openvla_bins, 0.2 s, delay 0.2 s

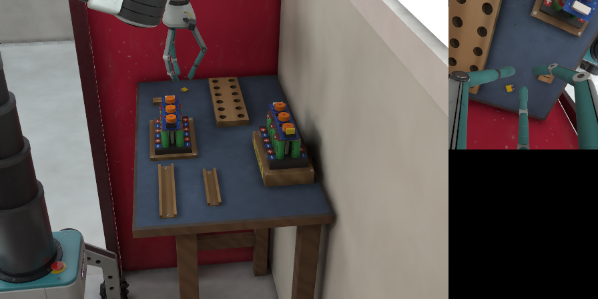R -117 -204 1628, 0 84 54, -100 -3 4, 33, tips 0 -23 200, 20 11 200, -19 12 200. Camera 804, -1 -84 -55

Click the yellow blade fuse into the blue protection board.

130 135 156 128 86 101 48 128 128 128 128 128 128 128 128 128
